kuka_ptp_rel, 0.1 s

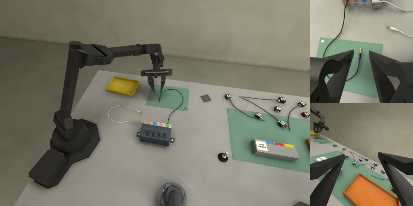R joints -69 -7 145 75 101 21, 297 -551 203, 78 63 -3, 60 -73 33, 66. L joints 25 32 77 24 90 34, 417 214 72, -44 -25 -86, -27 95 -13, 30. Camera -90 28 659, 57 23 -79, 37 -93 0

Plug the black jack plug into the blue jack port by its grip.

L: PTP_REL {A1 0.93, A2 1.98, A3 -2.02, A4 -0.98, A5 0.58, A6 -0.02}
